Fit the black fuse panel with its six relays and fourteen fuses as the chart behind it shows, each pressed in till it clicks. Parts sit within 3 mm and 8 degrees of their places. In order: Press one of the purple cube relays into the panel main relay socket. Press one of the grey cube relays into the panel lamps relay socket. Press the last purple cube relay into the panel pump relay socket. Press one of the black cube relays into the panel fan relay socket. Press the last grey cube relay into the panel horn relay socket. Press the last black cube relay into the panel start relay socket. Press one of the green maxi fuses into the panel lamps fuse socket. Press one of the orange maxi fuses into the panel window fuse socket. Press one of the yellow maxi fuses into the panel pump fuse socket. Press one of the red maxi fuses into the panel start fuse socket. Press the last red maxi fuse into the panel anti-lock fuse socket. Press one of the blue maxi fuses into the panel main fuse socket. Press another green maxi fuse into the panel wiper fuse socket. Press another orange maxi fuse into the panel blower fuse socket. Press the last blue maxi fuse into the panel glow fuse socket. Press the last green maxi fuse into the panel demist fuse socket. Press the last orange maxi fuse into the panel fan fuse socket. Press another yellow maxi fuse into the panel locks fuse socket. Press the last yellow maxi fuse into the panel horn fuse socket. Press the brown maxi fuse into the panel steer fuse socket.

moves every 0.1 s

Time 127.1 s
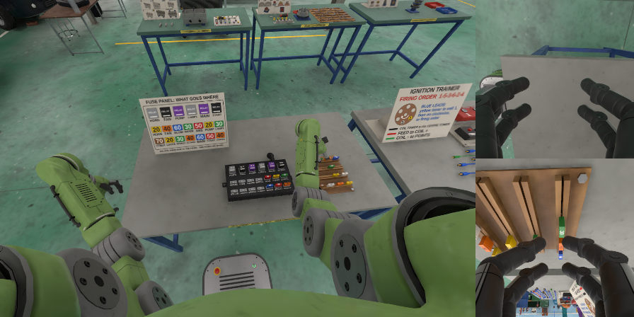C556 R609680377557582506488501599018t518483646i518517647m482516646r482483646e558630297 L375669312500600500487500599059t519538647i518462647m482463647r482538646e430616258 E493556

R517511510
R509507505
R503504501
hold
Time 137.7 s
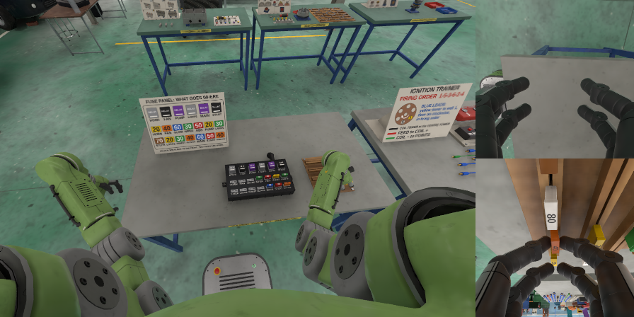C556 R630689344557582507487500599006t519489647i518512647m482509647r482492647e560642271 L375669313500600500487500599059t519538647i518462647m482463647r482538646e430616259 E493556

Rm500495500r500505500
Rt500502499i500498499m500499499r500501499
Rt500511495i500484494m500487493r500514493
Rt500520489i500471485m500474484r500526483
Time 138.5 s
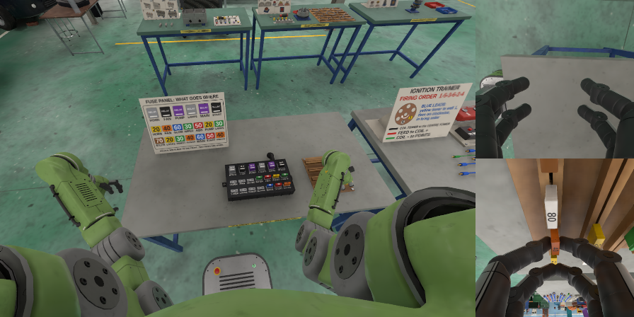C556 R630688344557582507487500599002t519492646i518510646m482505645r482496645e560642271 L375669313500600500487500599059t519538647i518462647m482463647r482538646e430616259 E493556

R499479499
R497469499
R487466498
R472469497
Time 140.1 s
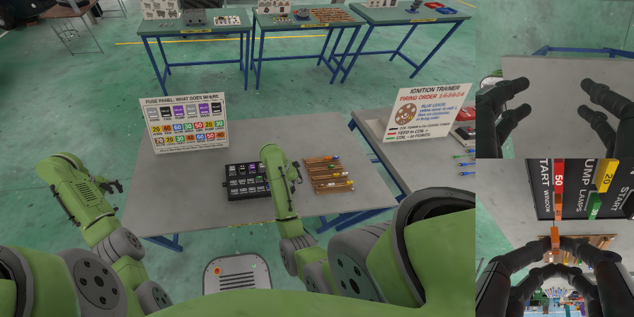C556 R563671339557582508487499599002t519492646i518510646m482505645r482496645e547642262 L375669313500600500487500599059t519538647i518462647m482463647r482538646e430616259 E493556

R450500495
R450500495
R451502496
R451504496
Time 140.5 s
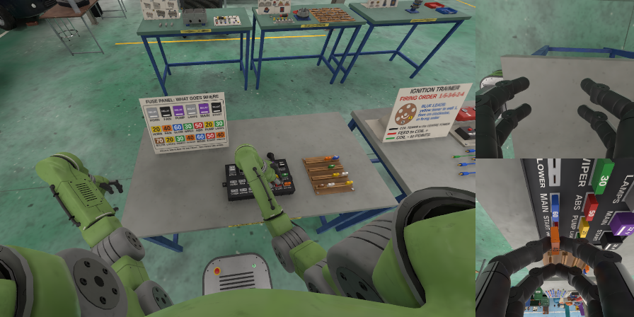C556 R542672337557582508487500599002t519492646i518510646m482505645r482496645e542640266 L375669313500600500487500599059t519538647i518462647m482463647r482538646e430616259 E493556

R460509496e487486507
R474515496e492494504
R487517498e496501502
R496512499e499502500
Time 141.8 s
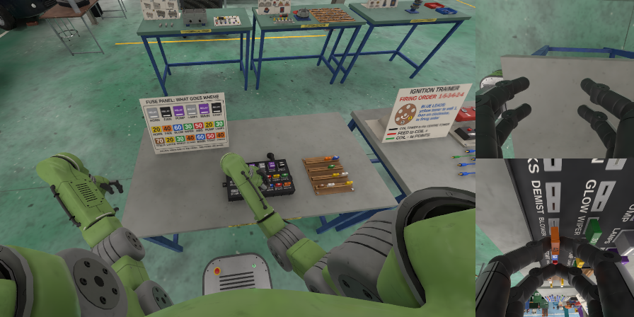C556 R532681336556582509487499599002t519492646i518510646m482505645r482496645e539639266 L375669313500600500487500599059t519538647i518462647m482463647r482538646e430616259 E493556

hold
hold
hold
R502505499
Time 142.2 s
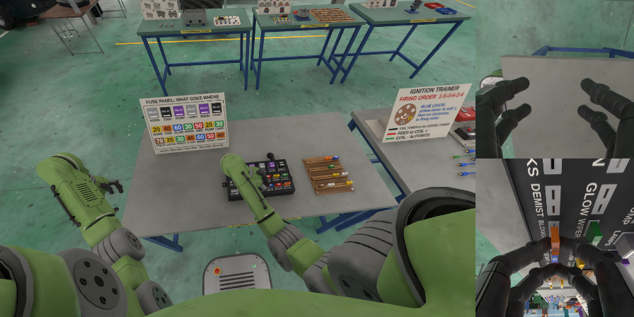C556 R532682337556582509487498599002t519492646i518510646m482505645r482496645e539639267 L375669313500600500487500599059t519538647i518462647m482463647r482538646e430616259 E493556

R502509499
R502512498
R503514499
hold
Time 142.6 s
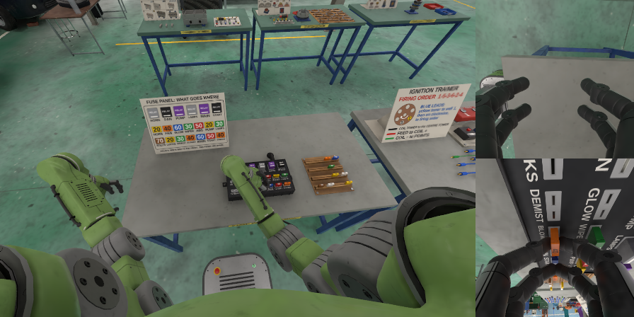C556 R532684338556582510487498599002t518492646i518509645m482505645r482496645e539640268 L375669313500600500487500599059t519538647i518462647m482463647r482538646e430616260 E493556

R503509499
hold
hold
R502507499t500513494i500482492m500483491r500517491
R502504499t501500500i500499500m500499500r500501500
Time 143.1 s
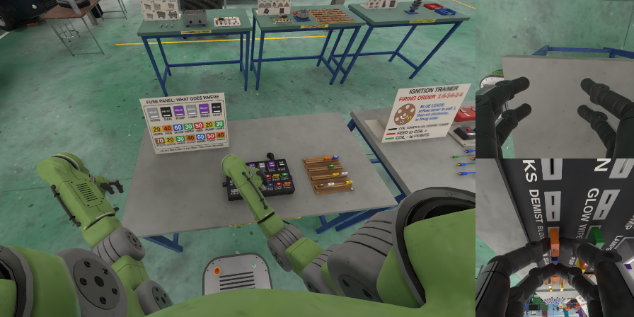C556 R532684338556583510486497599002t518492646i518509645m482505645r482496645e539640268 L375669313500600500487500599059t519538647i518462647m482463647r482538646e430616260 E493556

R501502499t500499500i500501500m500501500r500499500
R501499499t500499500i500501500m500501500r500499500
R501490499499500499500t500499499i500501499m500501499r500498499
R503481500t500498500i500502500m500502500r500498500
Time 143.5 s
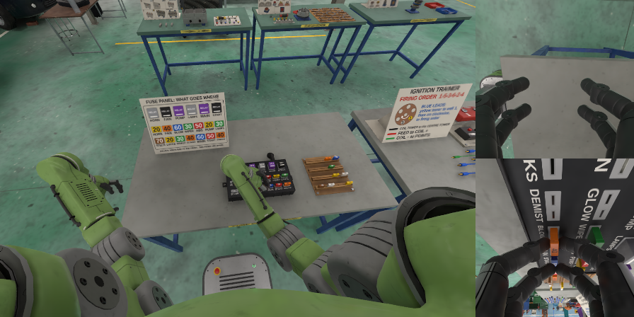C556 R532683336556582508486499599007t518488646i518512645m482508646r482493646e539639266 L375669313500600500487500599059t519538647i518462647m482463647r482538646e430616259 E493556

R514477504t500495499i500506500m500507500r500492500
R528479510t500494500i500505501m500507501r500491501
R540487516t500497501i500503501m500506501
R546495520
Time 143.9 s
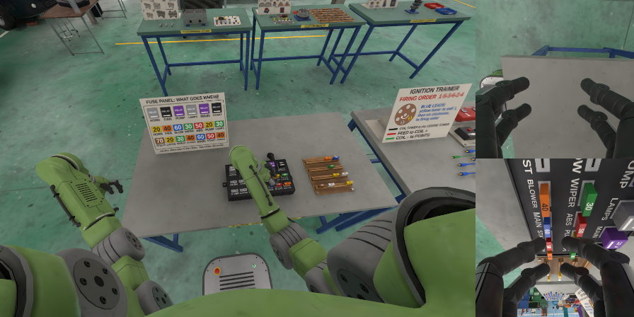C556 R542675341556582508487499599018t518483646i518516646m482515646r482485646e541638268 L375669313500600500487500599059t519538647i518462647m482463647r482538646e430616259 E493556

R548500521m500502500
R548501520500501499500r500499500
R547501519m500501500
R548500519
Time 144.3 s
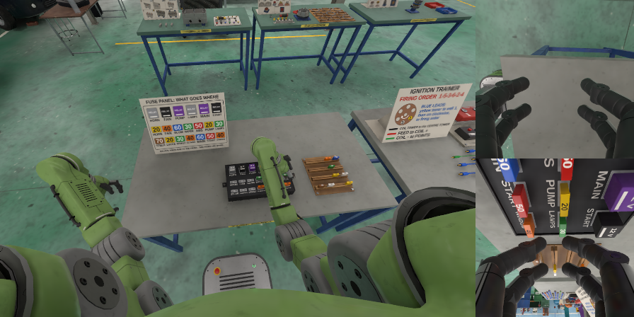C556 R562675350557582507488500599017t518483647i518517646m482516646r482483646e544638271 L375669313500600500487500599059t519538647i518462647m482463647r482538646e430616259 E493556

R548500520
R548500520
R548501520
R548501520
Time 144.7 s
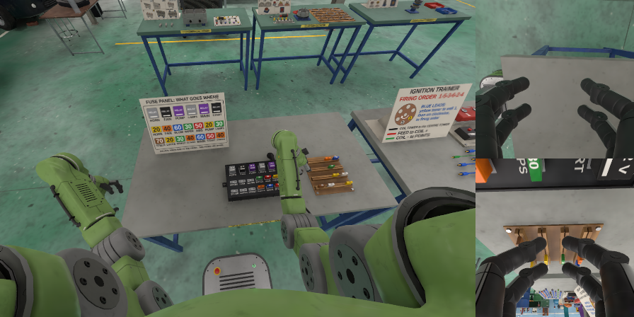C556 R582675359557582507488500599017t518483647i518517646m482517646r482483646e549638278 L375669313500600500487500599059t519538647i518462647m482463647r482538646e430616259 E493556

R548501521
R547501520
R547501520
R547500520
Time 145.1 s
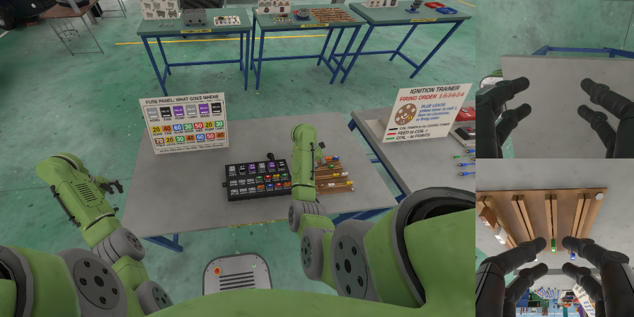C556 R602676367557582507488500599017t518483647i518517646m482517646r482483646e555634287 L375669313500600500487500599059t519538647i518462647m482463647r482538646e430616259 E493556

R547501520
R547502520
R547504520
R545506519
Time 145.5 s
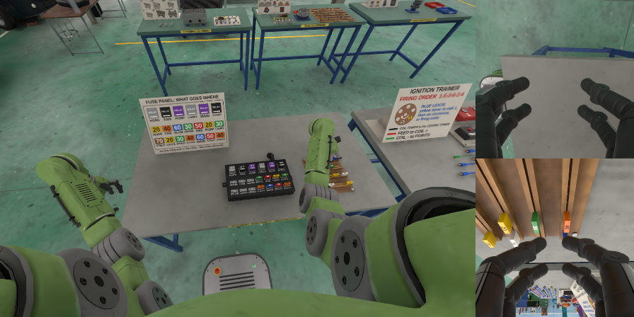C556 R620677375557582507488500599017t518483647i518517646m482517646r482483646e564627298 L375669313500600500487500599059t519538647i518462647m482463647r482538646e430616258 E493556

R538510516
R529512513
R518511508
R509507504
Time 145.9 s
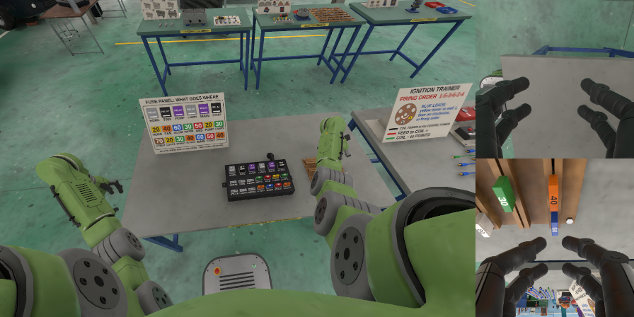C556 R636682382557582507488500599017t518483647i518517646m482517646r482483646e572619306 L375669312500600500487500599059t519538647i518462647m482463647r482538646e429616258 E493556

R503504501
hold
hold
hold
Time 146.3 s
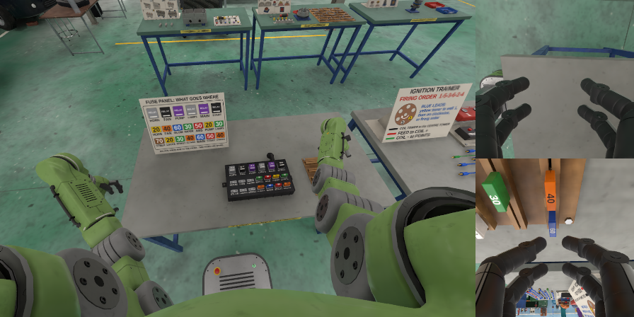C556 R637683383557582507488500599017t518483647i518517646m482517646r482483646e573618307 L375669312500600500487500599059t519538647i518462647m482463647r482538646e430616258 E493556

hold
hold
R499504498
R499509497t501504499i500498500m500498500r500502500
R499511498t501506499i500496500m500496500r500504500
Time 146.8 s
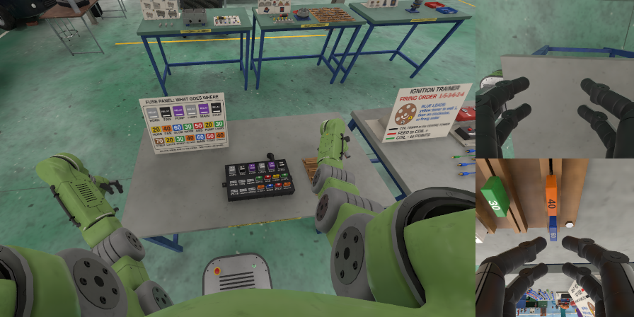C556 R637685382557582507488500599016t518484647i518516646m482516646r482484646e573618307 L375669312500600500487500599059t519538647i518462647m482463647r482538646e430616258 E493556

R500509499t500505500i500496500m500496500r500504500
R500508499t500504500i500495500m500496500r500505500
R500506499t500504500i500495500m500496500r500505500
Rt500499500i500500501m500496500r500505500
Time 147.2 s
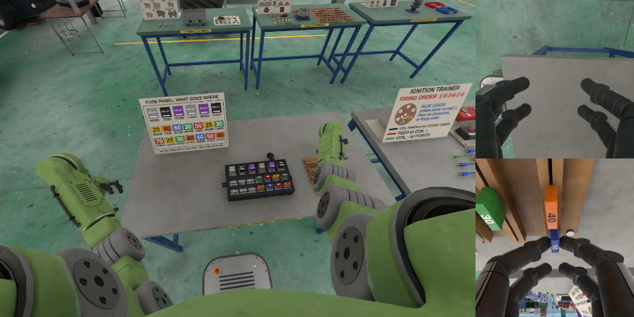C556 R637689382557582507488500599006t518490647i518512647m482511646r482489646e573617309 L375669312500600500487500599059t519538647i518462647m482463647r482538646e430616258 E493556

Rt500499500i500501500m500495500r500505500
R500500498m500495500r500505500
Rm500495500r500504500
Rt500506498i500490497m500493497r500507497
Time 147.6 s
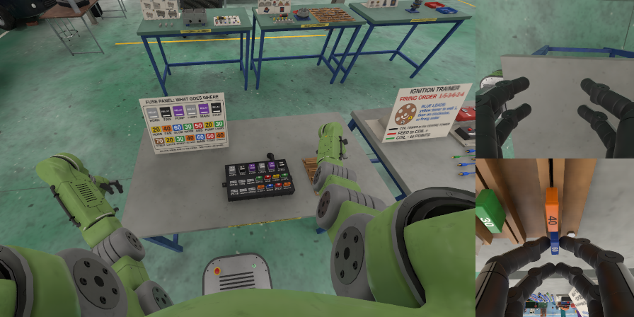C556 R637690382557582507488500599008t518488647i518513647m482507647r482493647e573617308 L375669312500600500487500599059t519538647i518462647m482463647r482538646e430616258 E493556

Rt500516493i500476489m500480488r500521488
Rt500503499i500496499m500495498r500505498
Rt500512494i500484492m500482491r500518491
R499495499t500521488i500472483m500470481r500530481
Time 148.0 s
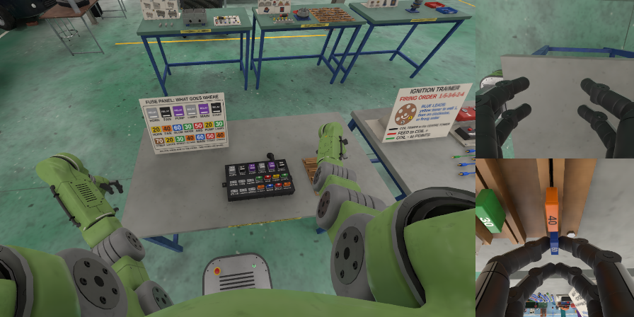C556 R637690382557582507488500599004t518490646i518510646m482506646r482495646e573617308 L375669312500600500487500599059t519538647i518462647m482463647r482538646e430616258 E493556

R499488499t500524486i500466478m500465476r500535476
R498478498
R496468497i500467479
R487465495
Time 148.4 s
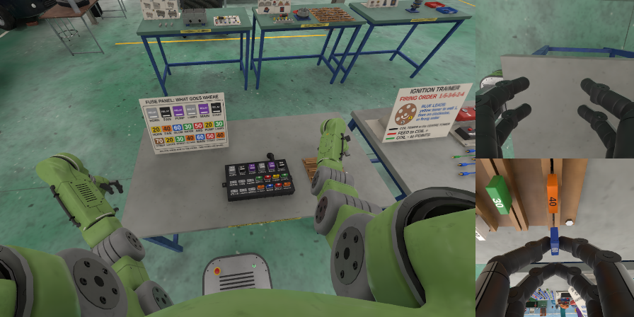C556 R636681382557582508487499599002t518491645i518509646m482505646r482495646e572620305 L375669312500600500487500599059t519538647i518462647m482463647r482538646e429616258 E493556

R473469491
R460479487
R453489485
R451496484
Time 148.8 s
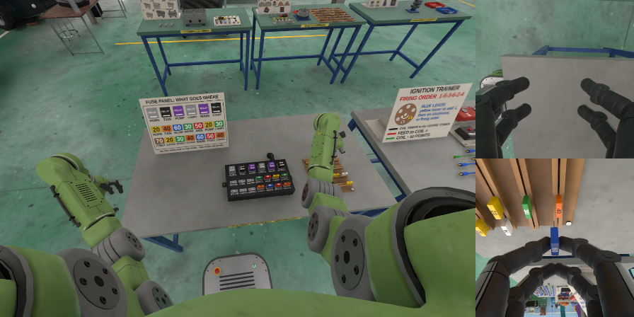C556 R621672378557582508487499599002t518491645i518509646m482505646r482495646e564627298 L375669313500600500487500599059t519538647i518462647m482463647r482538646e430616258 E493556

R450499484
R450500484
R451500484
R451500484
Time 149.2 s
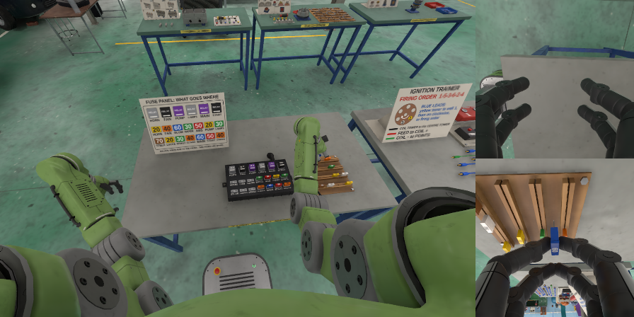C556 R600671371557582508487499599002t518491645i518509646m482505646r482495646e555632290 L375669313500600500487500599059t519538647i518462647m482463647r482538646e430616258 E493556

R451501484
R450501484
R451500484
R451500484
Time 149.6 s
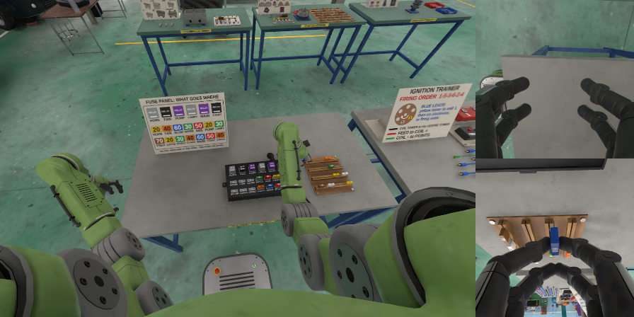C556 R579672365557582508487499599002t518491645i518509646m482505646r482495646e548635284 L375669313500600500487500599059t519538647i518462647m482463647r482538646e430616259 E493556

R451500484
R450501484
R451500484
R451500484
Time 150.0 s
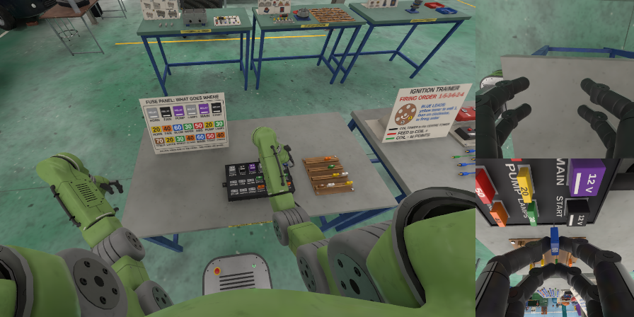C556 R558671358557582508487499599002t518491645i518509646m482505646r482495646e542636280 L375669313500600500487500599059t519538647i518462647m482463647r482538646e430616259 E493556

R451501484
R451501484
R451501484
R452501485
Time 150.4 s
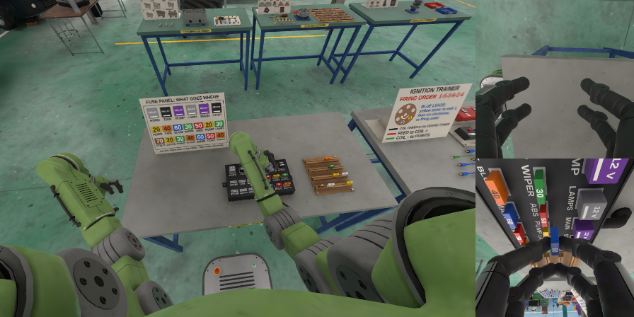C556 R537672352557582508487499599002t518491645i518509646m482505646r482495646e535634279 L375669313500600500487500599059t519538647i518462647m482463647r482538646e430616259 E493556

R453503485
R461509487e485491502 Le500501501
R476516492
R489517495
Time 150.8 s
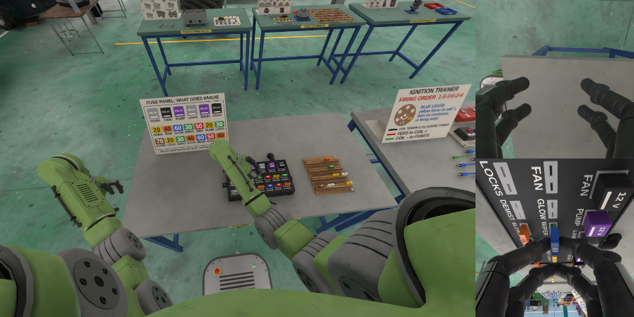C556 R521677347558581508488500599002t518491645i518509646m482505646r482495646e529633279 L375670313500600500487500599059t519538647i518462647m482463647r482538646e430617259 E493556

R497511498
R501505499
hold
hold
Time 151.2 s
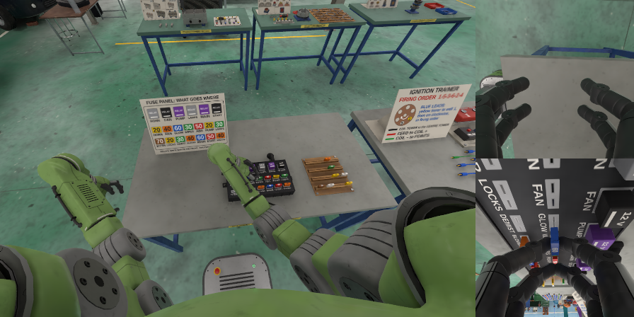C556 R520680347557582507488500599002t518491645i518509646m482505646r482495646e529634279 L375670313500600500487500599059t519538647i518462647m482463647r482538646e430617259 E493556

hold
hold
R501501499500499500500
R502506499
R502509499
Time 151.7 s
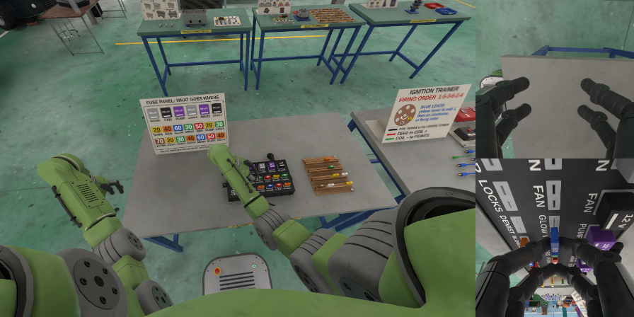C556 R520681347557582508487500599002t518491645i518509646m482505646r482495646e529634279 L375670313500600500487500599059t519538647i518462647m482463647r482538646e430617259 E493556

R501507499500500501500
hold
hold
hold
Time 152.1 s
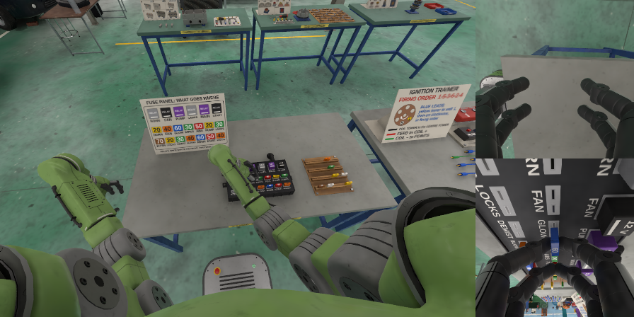C556 R520682347557582508487499599002t518492645i518509646m482505646r482495646e529635279 L375670313500600500487500599059t519538647i518462647m482463647r482538646e430617259 E493556

R502506499
R502510499
R503512498
R503513498
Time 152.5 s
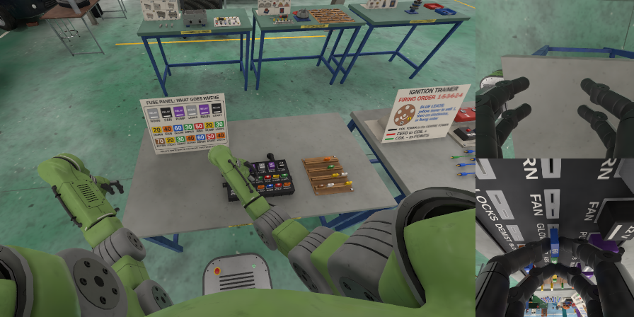C556 R520684348556582508487499599002t518492645i518509645m482505646r482495646e529635280 L375670313500600500487500599059t519538647i518462647m482463647r482538646e430618260 E493556

R503512499
hold
hold
R502506498t501518491i500474486m500473484r500527484
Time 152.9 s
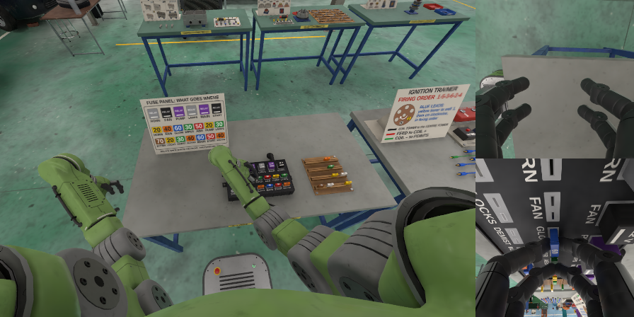C556 R520685348556582509487499599002t518491645i518509645m482505646r482495646e529635280 L375670313500600500487500599059t519538647i518462647m482463647r482538646e430618260 E493556

R502503499t500506497i500491496m500490495r500510495
R501501499t500499500i500500501m500501500r500499500
R501498499t500499500i500501500m500501500r500499500
R501490498t500499500i500502500m500501500r500499500
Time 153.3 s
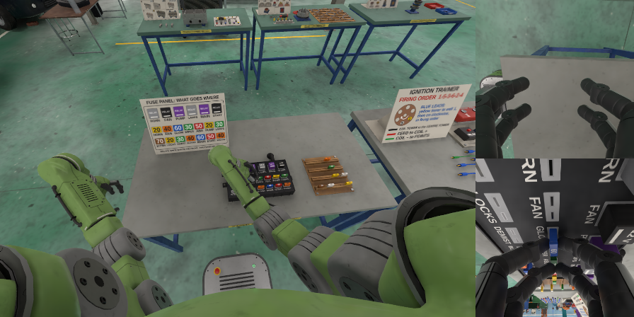C556 R520685347556582508487500599006t518488646i518510646m482507646r482493647e529635279 L375670313500600500487500599059t519538647i518462647m482463647r482538646e430617259 E493556

R503481499t500499499i500502499m500501499r500499499
R515477501t500495500i500506500m500506500r500494500
R531479504t500494500m500509500r500491500
R544487508t501497501i500504501
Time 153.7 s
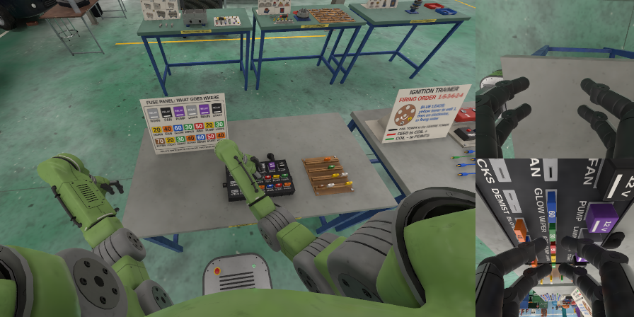C556 R529676349556582508486500599017t518483646i518516646m482514646r482487646e532634278 L375670313500600500487500599059t519538647i518462647m482463647r482538646e430617259 E493556

R552496510r500495500
R555500510
R554501510
R554501510
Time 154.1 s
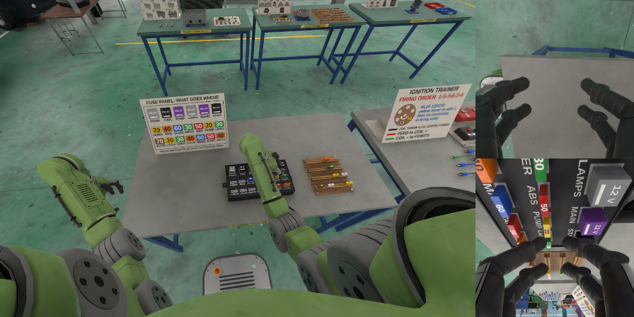C556 R551676353556582507487500599017t519483646i518517646m482516646r482483646e539637276 L375670313500600500487500599059t519538647i518462647m482463647r482538646e430617259 E493556

R554501510
R554501509
R554501509
R555501510
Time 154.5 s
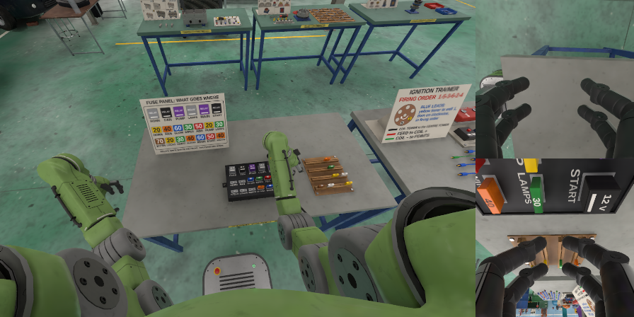C556 R574676358556582507487500599017t519483646i518517646m482516646r482483646e546638277 L375670313500600500487500599059t519538647i518462647m482463647r482538646e430617259 E493556

R554501511
R554501510
R554501510501501499500
R554501510
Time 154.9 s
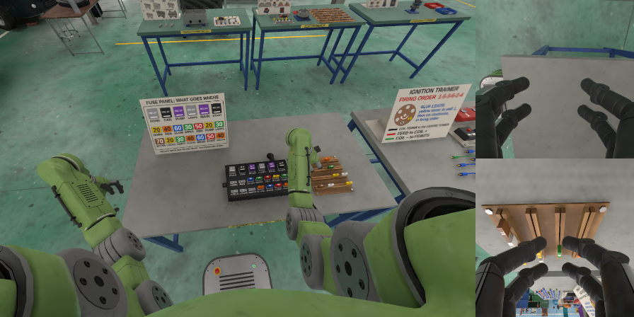C556 R597677362557582507488500599017t519483646i518517646m482517646r482483646e552637281 L375670313500600500487500599059t519538647i518462647m482463647r482538646e430617259 E493556

R553502510
R553504510
R551507510
R543511508
